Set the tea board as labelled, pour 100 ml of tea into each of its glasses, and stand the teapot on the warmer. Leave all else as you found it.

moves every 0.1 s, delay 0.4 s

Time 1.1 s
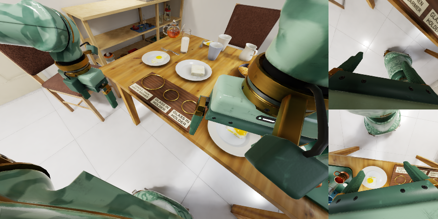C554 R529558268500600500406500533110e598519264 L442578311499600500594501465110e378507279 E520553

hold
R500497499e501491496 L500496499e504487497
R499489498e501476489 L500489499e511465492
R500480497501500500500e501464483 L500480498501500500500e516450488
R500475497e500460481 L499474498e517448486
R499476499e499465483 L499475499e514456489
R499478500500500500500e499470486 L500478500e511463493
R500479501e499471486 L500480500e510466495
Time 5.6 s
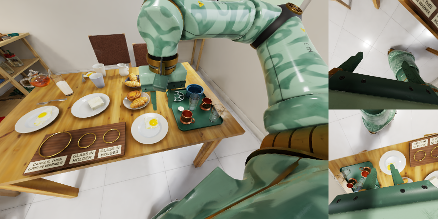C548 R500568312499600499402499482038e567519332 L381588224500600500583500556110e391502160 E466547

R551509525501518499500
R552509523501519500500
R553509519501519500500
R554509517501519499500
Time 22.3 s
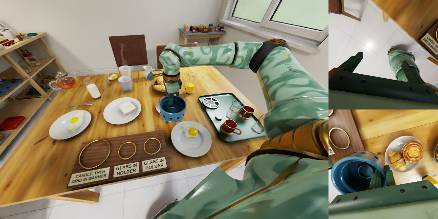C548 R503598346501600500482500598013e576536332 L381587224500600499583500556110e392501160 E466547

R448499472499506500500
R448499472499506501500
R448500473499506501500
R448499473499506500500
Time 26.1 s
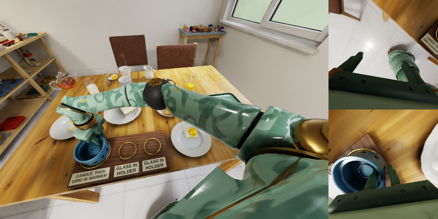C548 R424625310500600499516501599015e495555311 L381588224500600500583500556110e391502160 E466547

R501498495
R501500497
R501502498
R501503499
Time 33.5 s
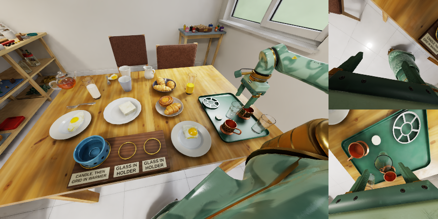C548 R599600353500600500499500600082e625545285 L381588224500600500583500556110e391501160 E466547

R501527500e500507500
R501524500
R501517500
R500509500
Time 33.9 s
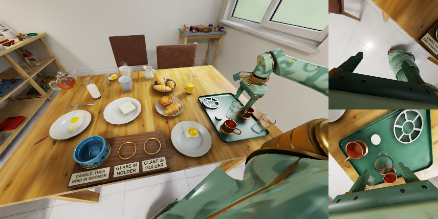C548 R599605353500600500498500600082e625545285 L381588224500600500583500556110e391501160 E466547

R500502500
hold
R500499499501500500472
hold
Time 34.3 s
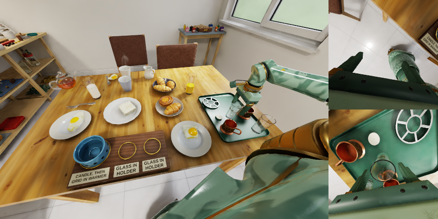C548 R600614353500600500498500600082e624547286 L381587224500600500583500556110e391501160 E466547

R500500500500500500500
hold
hold
R501500499500500500496
hold
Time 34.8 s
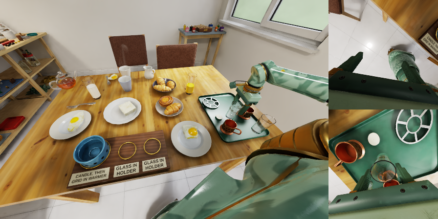C548 R599614353500600501498499600057e624547286 L381587224500600500583500556110e391501160 E466547

hold
R500500500
hold
hold
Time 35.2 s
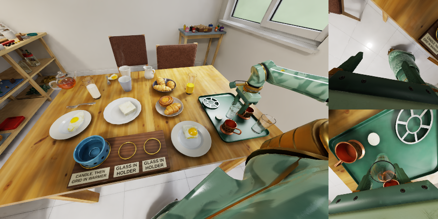C548 R600614353500600500498500600058e624547286 L381587224500600500583500556110e391501160 E466547

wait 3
R500490500
R500478500
R501464500
R504456500e501495498
R518458502e501495497
R534467504e501494497
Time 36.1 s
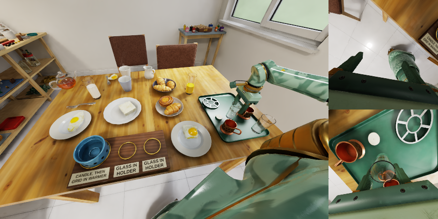C548 R600613353500600500498500600058e624547286 L381587224500600500583500556110e391501160 E466547

R544478505
R545486505
R533497503
R520506502
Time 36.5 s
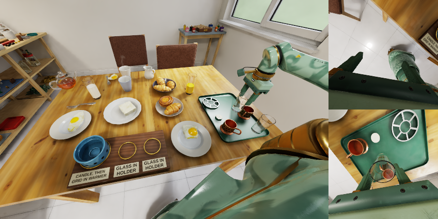C548 R603596353500600500498500600058e625544284 L381587224500600500583500556110e392501160 E466547

R509506501
hold
hold
hold
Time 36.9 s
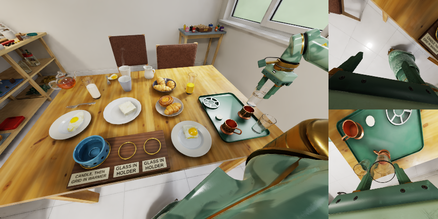C548 R620590355499600500498500600058e625541283 L381587224500600500583500556110e392501160 E466547

hold
R500508500
R500518499
R499526499501500501500e501510498
R500530500e501511498
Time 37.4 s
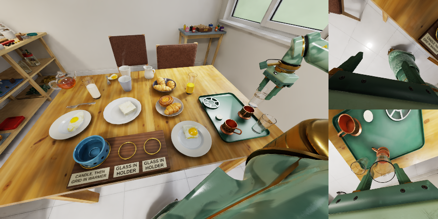C548 R622591355500600500498500600058e626541283 L381587224500600500583500556110e392501160 E466547

R500529500e500509500
R500526500
R500519500
R499511500500500500520
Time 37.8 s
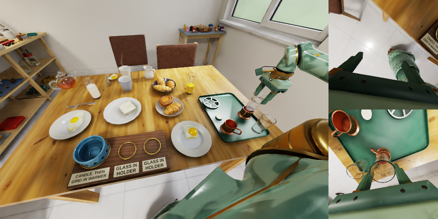C548 R622601355499600501498499600058e626544283 L381587224500600500583500556110e392502160 E466547

R500505499
hold
hold
hold
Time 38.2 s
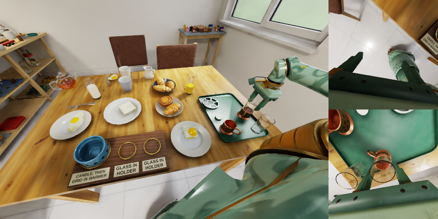C548 R622612356499600501498499600058e625548284 L381588224500600500583500556110e391502160 E466547

hold
R499506499
R498514500499500499500
R498521500
R499524500e499507504
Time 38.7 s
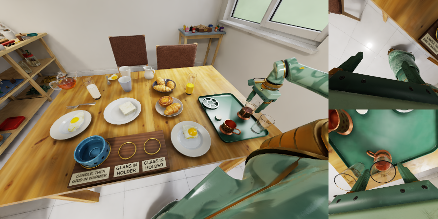C548 R622612356499600501498499600078e625548284 L381588224500600500583500556110e391502160 E466547

R499520500
R500514500
R500507500
hold
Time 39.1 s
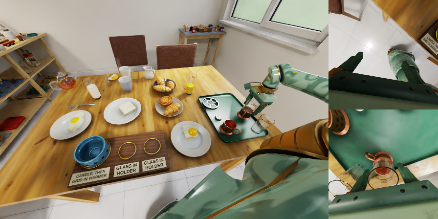C548 R621619356500600500498500600078e625548285 L381588224500600500583500556110e391502160 E466547

hold
R501500500500500500476
hold
R500499499
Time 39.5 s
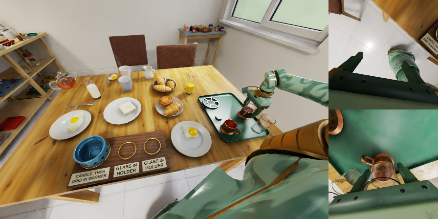C548 R621624355500600500498500600078e624549286 L381587224500600500583500556110e392501160 E466547

hold
R500499500500500500494
hold
hold
hold
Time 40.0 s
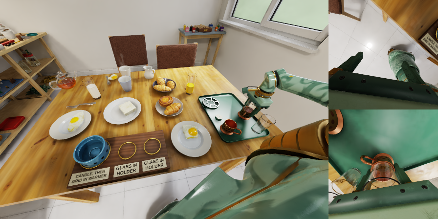C548 R621624355500600500498500600059e624549286 L381587224500600500583500556110e391501160 E466547

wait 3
R500489499
R498478499
R487469496
R474465492e503496493
R462468489e502498494
R454474488e501498497
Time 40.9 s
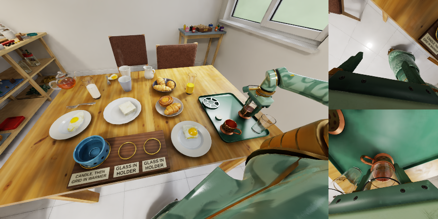C548 R621620355500600500498500600059e625548285 L381587224500600500583500556110e391501160 E466547

R450481487e499499503
R447487487e498500506
R446494486e497500510
R446497486e496500513
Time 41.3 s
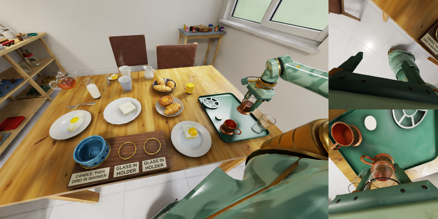C548 R606607351501600500498500600059e626547282 L381587224500600499583500556110e391501160 E466547

R446499485e493499519
R445500485e491498523
R445499485e488496526
R446499485e484496529
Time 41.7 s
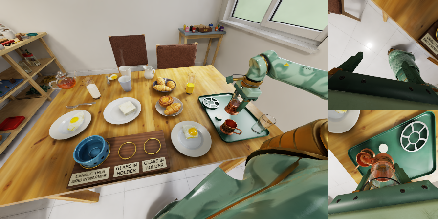C548 R587603346501600500498500600059e625547284 L381587224500600499583500556110e392502160 E466547

R446499484
R445499484
R445500483
R446500483
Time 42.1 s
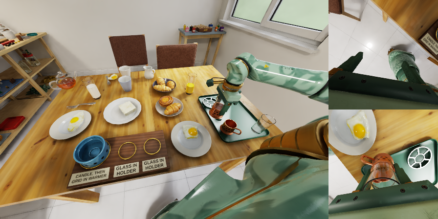C548 R564603340501600500498500600059e621546294 L381588224500600500583500556110e391501160 E466547

R447499482
R447499481
R446499480e452490535
R446499480e448491532
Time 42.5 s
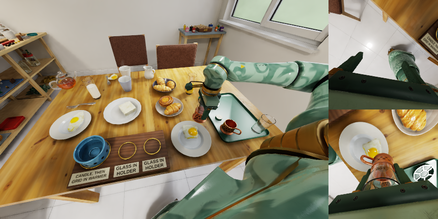C548 R538604333501600500498500600059e607541313 L381587224500600499583500556110e391501160 E466547

R448499480e447494527
R449499478499500501500e445498522
R449499477e442499517
R449499477
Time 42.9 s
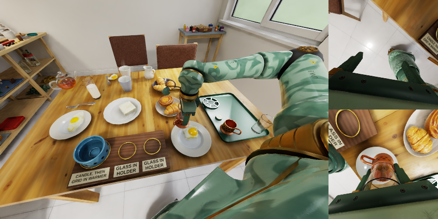C548 R519603326501600500498500600059e593538325 L381587224500600499583500556110e391501160 E466547

R449499476
R449500475
R449502475
R450503475
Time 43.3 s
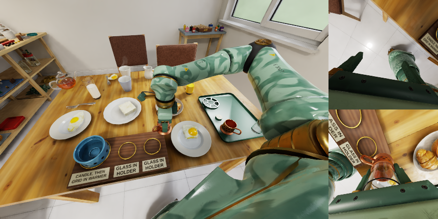C548 R497604317501600500498500600059e569537334 L381588224500600500583500556110e391502160 E466547

R453507475
R458510478
R471513485
R484515492
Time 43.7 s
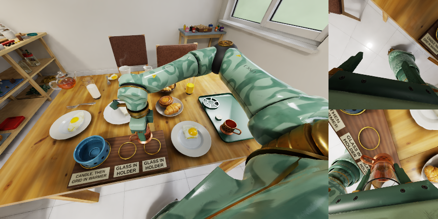C548 R476604307500600500498500600059e544538336 L381588224500600499583500556110e391501160 E466547

R494510497
hold
hold
hold
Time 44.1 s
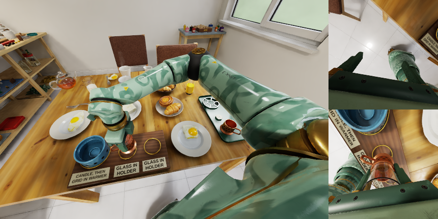C548 R461609299500600500498500600059e525542332 L381588224500600500583500556110e392501160 E466547

R497506500
R494512500
R493516500
R495517501
R498514500
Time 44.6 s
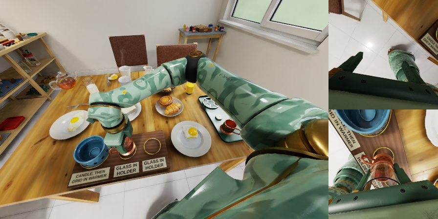C548 R460611298500600500498500600059e523544331 L381588224500600500583500556110e391502160 E466547

R500510499500500500519
R500505499
hold
hold
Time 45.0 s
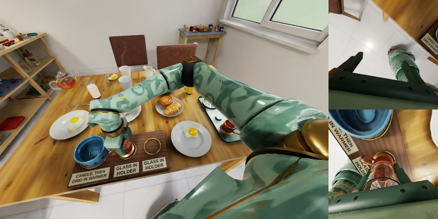C548 R457618299500600500498500600059e521548330 L381588224500600500583500556110e391502160 E466547

hold
hold
hold
R500489500
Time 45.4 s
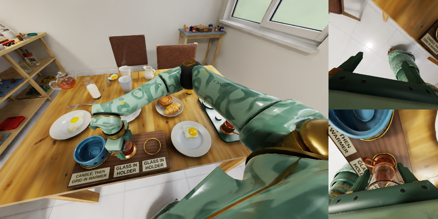C548 R457621299500600500498500600078e520549330 L381588224500600500583500556110e392502160 E466547

R501477500
R501464499
R502456499
R508455503500501500500
R517461507500502500500
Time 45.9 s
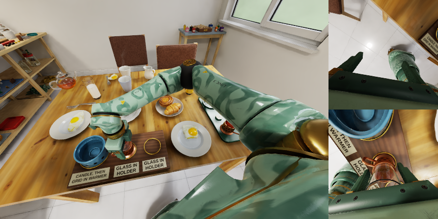C548 R457618299500600500498500600078e521547330 L381588224500600500583500556110e391502160 E466547

R532480513500503500500
R544498518500505500500
R550508522499506499500
R551509522499506499473
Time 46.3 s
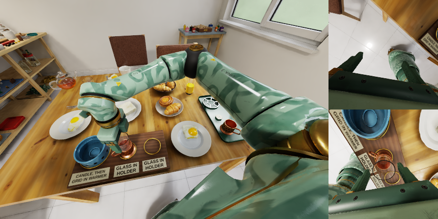C548 R458602299500600500498500600078e523538331 L381588224500600500583500556110e392502160 E466547

R551509521500506499500
R552509521500506499500
R552510521500506500500
R551510521500506500500
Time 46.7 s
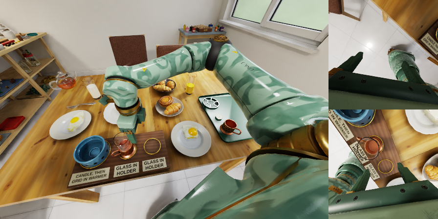C548 R475598306499600500505500600078e541535336 L381588224500600500583500556110e391502160 E466547

R551509520500507499500
R552509520501507499500
R552510520501506499500
R552510521500506499500
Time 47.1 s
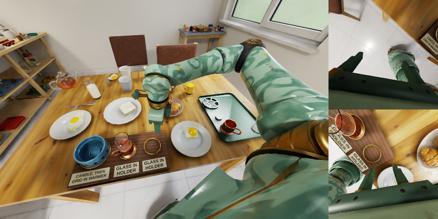C548 R496602316499600499514501599051e566537335 L381588224500600500583500556110e391502160 E466547

R552510520500506499500
R551510520500506499500
R552510520500506499500
R552510520500506499500
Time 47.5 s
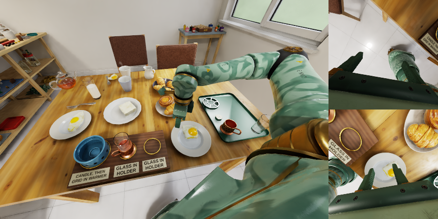C548 R521606325499600500524500597051e595541323 L381588224500600500583500556110e391502160 E466547

R552509519501506500500
R552509519501506500500
R552510519500506499500e518504472
R551510519500507499500e514504478
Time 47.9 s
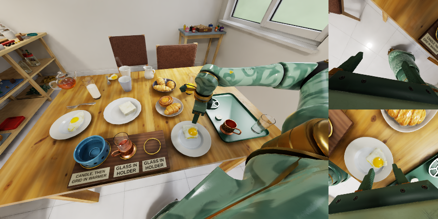C548 R540610333500600499532501595051e608543312 L381588224500600500583500556110e391502160 E466547

R548509519500506499500e512504481
R545509517501506500500
R532512511
R517513506500502499500
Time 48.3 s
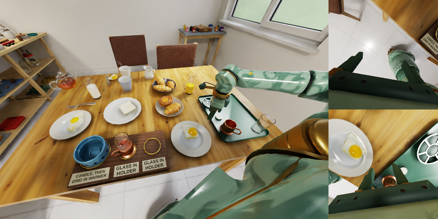C548 R562614341499600499540501592051e618544299 L381587224500600500583500556110e391501160 E466547

R506509502500501499500
R502503501
hold
hold
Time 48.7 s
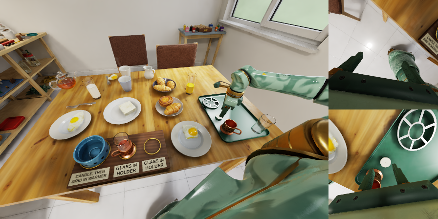C548 R580619348499600500547501588051e622545292 L381587224500600500583500556110e391501160 E466547

R498505500
R497512501
R497517501
R498519501501500500500
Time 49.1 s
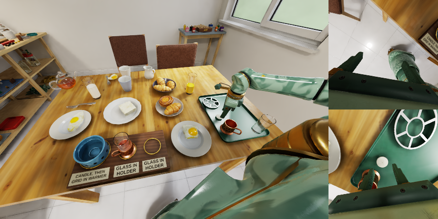C548 R582621349500600500548500588051e622545292 L381587224500600500583500556110e392501160 E466547

R499517500
R499512500
R500506500
hold
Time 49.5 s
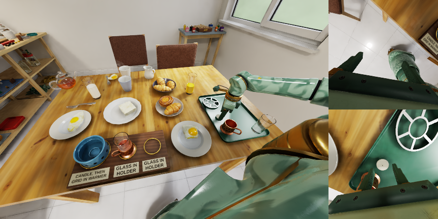C548 R581625349500600500548500588051e621545294 L381587224500600500583500556110e392501160 E466547

hold
R500500500500500500484
R500500500
hold
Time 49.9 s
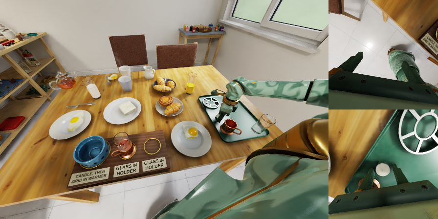C548 R580631349500600500548500588051e620545296 L381587224500600500583500556110e392501160 E466547

hold
hold
hold
R500489499
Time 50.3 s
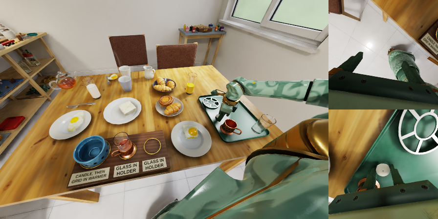C548 R580631349500600500548500588037e620545297 L381587224500600500583500556110e392501160 E466547

R498479499
R485472495
R471470490
R461471487
R456474485
R454475484
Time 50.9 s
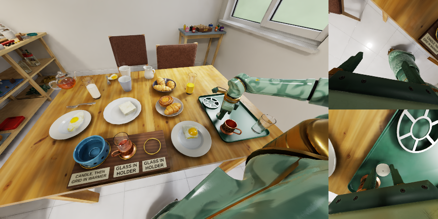C548 R578623348500600501548500588037e620545295 L381587224500600500583500556110e391501160 E466547

R454475484
R454475484
R453475484
R453476483e474492532
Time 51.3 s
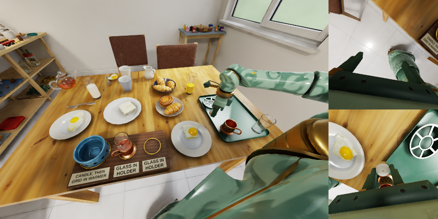C548 R560612342500600501548499588037e617543300 L381587224500600500583500556110e392501160 E466547

R454477483e470487531
R453479484
R451483483
R450488483
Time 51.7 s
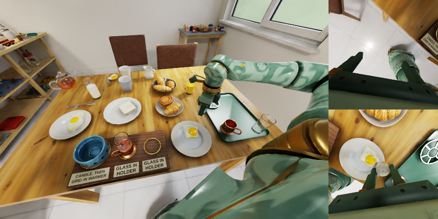C548 R540601335500600501548499588037e608542312 L381587224500600499583500556110e392501160 E466547

R449493482
R448497482
R448499482e445493520
R448500482e444495516
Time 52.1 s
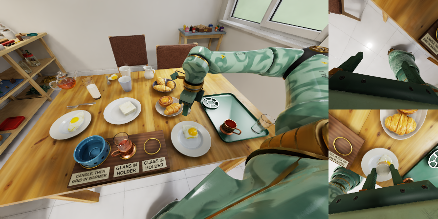C548 R519594328501600501548499588037e591537326 L381588224500600499583500556110e391502160 E466547

R448499483
R447500482
R447500482499500501500
R448500482
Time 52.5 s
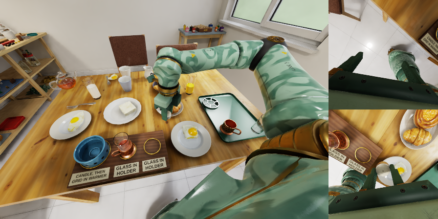C548 R497593321501600501548499588037e567534335 L381588224500600500583500556110e391502160 E466547

R448500483
R447500483
R448500483
R448502483
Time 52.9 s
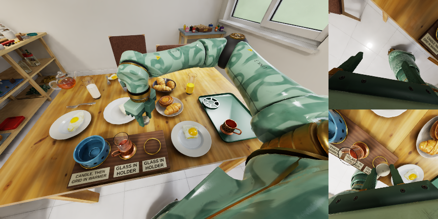C548 R477593314501600500548499588037e548534336 L381587224500600499583500556110e392501160 E466547

R448504483
R449508484
R449512484
R451515485
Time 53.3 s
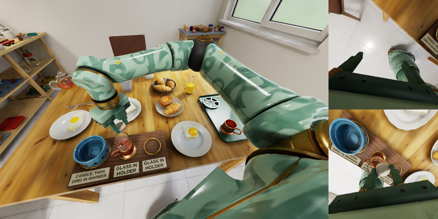C548 R455593306501600500548499588037e525534332 L381587224500600499583500556110e392501160 E466547

R456516487
R470517491
R484517496
R494511501
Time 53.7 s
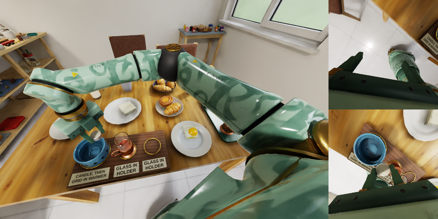C548 R434597298501600500548499588037e504536321 L381587224500600499583500556110e392501160 E466547

hold
hold
hold
R500510501
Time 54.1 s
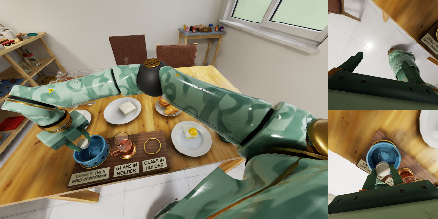C548 R423604294501600500548499588037e493541310 L381587224500600500583500556110e392501160 E466547

R499521502
R500531502
R500535502
R500532500
